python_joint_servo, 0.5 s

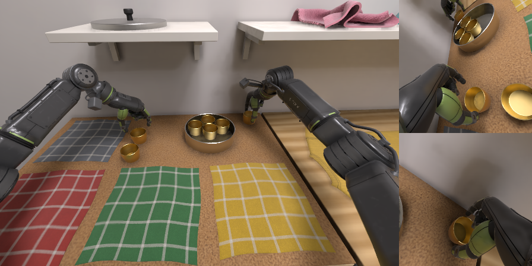R joints 82 26 -59 48 -122 69 -163, 715 -254 841, 0 5 -100, 100 1 0, 48, tips 15 4 124, 15 90 125, 6 44 74, -10 40 66, -22 39 59. L joints 81 36 -58 67 91 -79 -39, 611 196 867, 8 4 -100, -42 91 0, 44, tips 15 -6 124, 15 -87 125, 6 -44 74, -10 -40 66, -21 -39 59. Torso joints 240. Base. Head -3 38. Camera 110 -4 1221, 79 -4 -62, -5 -100 0
right.servo_j([1.437, 0.461, -1.036, 0.843, -2.127, 1.202, -2.836])
right.gripper.move(0.048)
right.move_thumb(0.015, 0.004, 0.124)
right.move_index(0.015, 0.090, 0.125)
right.move_middle(0.006, 0.044, 0.074)
right.move_ring(-0.010, 0.040, 0.066)
right.move_little(-0.022, 0.039, 0.059)
left.servo_j([1.407, 0.628, -1.007, 1.174, 1.586, -1.376, -0.687])
left.gripper.move(0.044)
left.move_thumb(0.015, -0.006, 0.124)
left.move_index(0.015, -0.087, 0.125)
left.move_middle(0.006, -0.044, 0.074)
left.move_ring(-0.010, -0.040, 0.066)
left.move_little(-0.021, -0.039, 0.059)
torso.move(0.240)
base.move(0.000, 0.000, 0.000)
head.move(-0.052, 0.663)

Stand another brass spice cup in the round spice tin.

right.servo_j([1.437, 0.464, -1.035, 0.840, -2.124, 1.200, -2.843])
right.gripper.move(0.034)
right.move_thumb(0.015, 0.013, 0.124)
right.move_index(0.015, 0.079, 0.125)
right.move_ring(-0.010, 0.041, 0.065)
right.move_little(-0.021, 0.039, 0.059)
left.move_little(-0.021, -0.040, 0.059)
